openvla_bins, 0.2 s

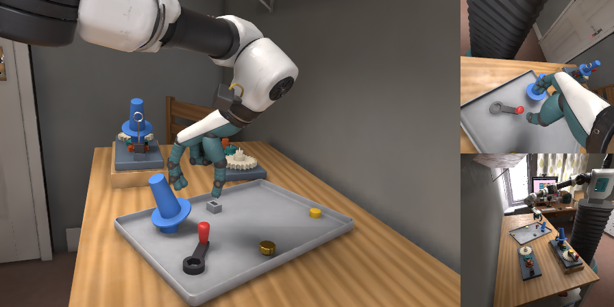R -55 54 610, -4 95 30, -90 -17 41, 54, tips 15 12 125, 24 81 126, 6 81 125, -10 40 66, -21 39 59. Base. Camera 354, 4 -96 -29

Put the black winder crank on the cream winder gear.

129 139 107 129 86 115 143 128 128 128 128 128 128 128 128 128 128 128 128 128 128 128 128 128 128
